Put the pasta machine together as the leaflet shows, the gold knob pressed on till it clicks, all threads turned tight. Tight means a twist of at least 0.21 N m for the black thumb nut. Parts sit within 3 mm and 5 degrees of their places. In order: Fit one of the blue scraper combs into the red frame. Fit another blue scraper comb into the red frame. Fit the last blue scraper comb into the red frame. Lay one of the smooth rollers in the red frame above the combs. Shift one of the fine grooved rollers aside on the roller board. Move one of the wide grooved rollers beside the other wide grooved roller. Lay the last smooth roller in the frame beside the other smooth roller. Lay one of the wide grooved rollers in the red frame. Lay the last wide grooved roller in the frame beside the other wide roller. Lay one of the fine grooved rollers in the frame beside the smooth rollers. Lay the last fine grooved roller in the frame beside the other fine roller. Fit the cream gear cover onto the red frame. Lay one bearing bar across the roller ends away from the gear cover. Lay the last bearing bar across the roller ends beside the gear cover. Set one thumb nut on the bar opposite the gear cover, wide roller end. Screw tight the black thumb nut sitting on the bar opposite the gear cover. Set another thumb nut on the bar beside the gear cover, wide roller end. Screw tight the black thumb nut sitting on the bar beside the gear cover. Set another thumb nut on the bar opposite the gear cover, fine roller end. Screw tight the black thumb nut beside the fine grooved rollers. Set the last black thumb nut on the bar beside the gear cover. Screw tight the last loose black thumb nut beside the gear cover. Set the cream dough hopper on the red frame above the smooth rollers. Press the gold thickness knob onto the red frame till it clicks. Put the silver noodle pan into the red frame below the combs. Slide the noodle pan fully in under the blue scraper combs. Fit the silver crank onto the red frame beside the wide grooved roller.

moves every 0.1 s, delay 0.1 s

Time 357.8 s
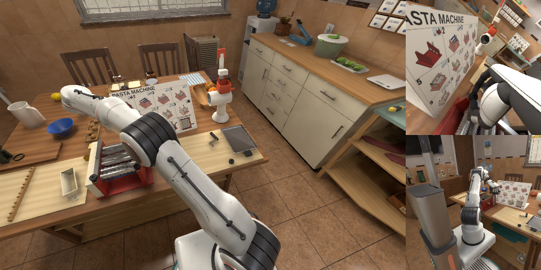C546 R419649397500600501593500536007t520547653i526586656m509564589r486561579l469559572e472572317 E482546

R501499499500499500500t511521490i502481490
hold
hold
hold
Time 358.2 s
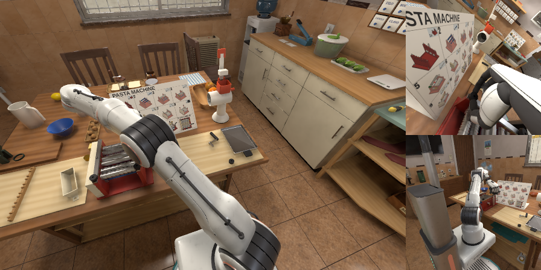C546 R419649397500600501592499538008t521546654i525587656m509564589r486561579l469559572e472571317 E482546

hold
Rt509518492i503484493
Rt504508497i501493497
Rt500499500i500499500
Rt500499500i500501500
Rt501498500i500501500
Rt501498500i500501500
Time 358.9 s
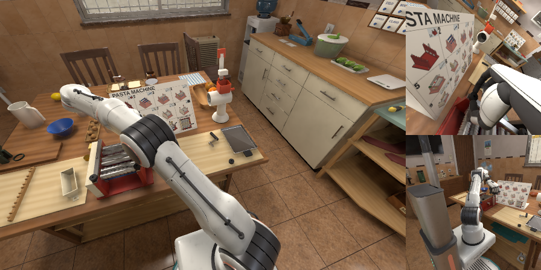C546 R419649397500600501593500538011t520544654i525589656m509564589r486561579l469559572e472571317 E482546

Rt500497500i499503499
Rt500497500
Rt500499500
Rt501499500i500501500m500499505r500499502l501498503
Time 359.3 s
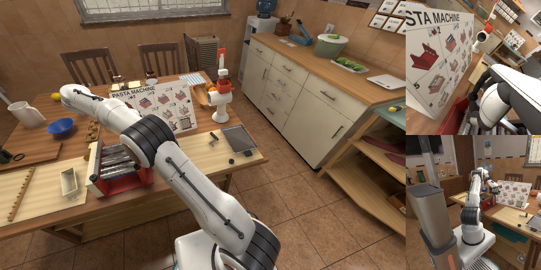C546 R419649397500600500593500537016t521541654i524592656m509564589r486561579l469559572e472572317 E482546

Rt502500501m500499508r500499505l501497504
Rt503499501i500501501m500500508r500496507l501497508
Rm500500508r500498509
Rm500499507r500500506l500499505
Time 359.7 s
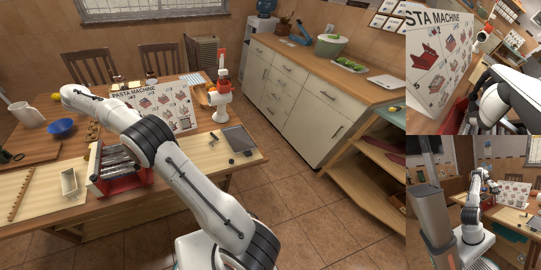C546 R419649397500600500593499537016t523540655i524593656m509563598r486557586l470556579e472572317 E482546

Rm500499506r500500506
R502498500m500500503r500500503l500500503
R503491499500499500500m500500502r500500503
R505482499500498500500l501500502
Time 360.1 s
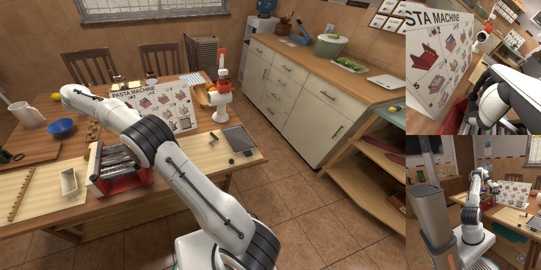C546 R420648397501600500593499538016t524540655i525593657m509562605r486557593l469556584e473571317 E482546

R514482497500493500500r500500501
R524489496500488500500
R531494495500485500500
R535495494500483500500
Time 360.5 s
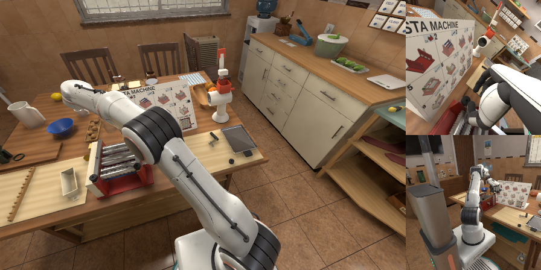C546 R428643396500600500585500553016t524540655i525593657m509562605r486557594l470555585e482557311 E482546

R537495492500483500500
R538495492501482500500
R537495493501482500500
R537496493500482500500
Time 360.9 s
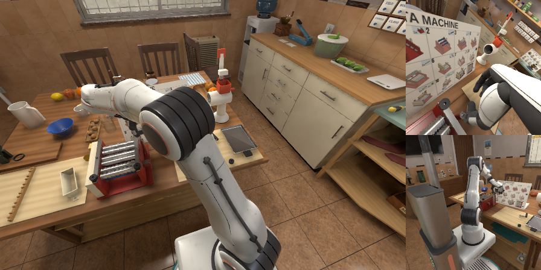C546 R442642393500600500570500572016t524540655i525593657m509562605r486557594l470555585e499542300 E482546

R537496493500482499500
R538496493500482499500
R538495493501483499500
R537496493501483500500
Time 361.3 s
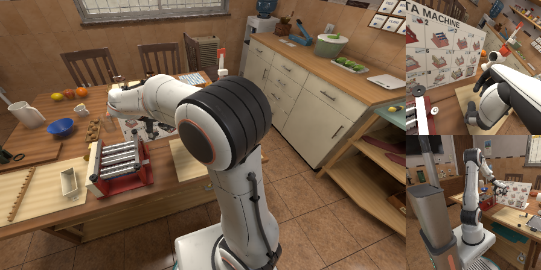C546 R458640391500600500546500589016t524540655i525593657m509562605r486557594l470555585e515534289 E482546

R537497493500482500500
R537497493500482500500
R537497494501483500500
R537498494501483499500
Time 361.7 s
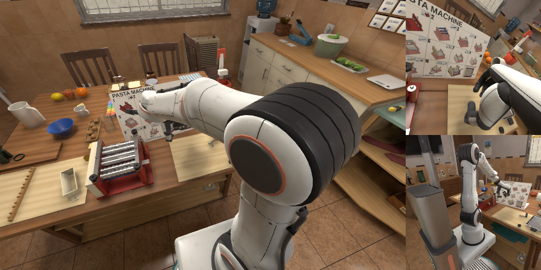C546 R476639387500600500517500599016t524540655i525593657m509562605r486557594l470555585e528531276 E482546

R536501493500483499500
R534503494500484500500
R531504495500485500500
R528505495500487500500
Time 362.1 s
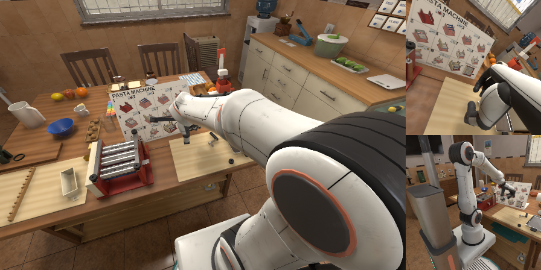C546 R490641385500600500491500600016t524540655i525593657m509562605r486557594l470555585e533531266 E482546

R524506496500489500500
R522507497500490499500
R521509496500490499500
R520510496500490500500
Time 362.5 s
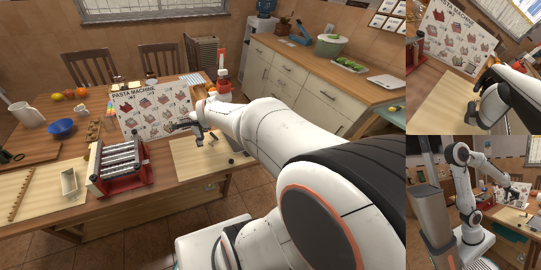C546 R499644383500600500476500597016t524540655i525593657m509562605r486557594l470555585e533532263 E482546

R520510497500491500500
R520510497500491499500
R521511496500490499500
R522513496500489500500
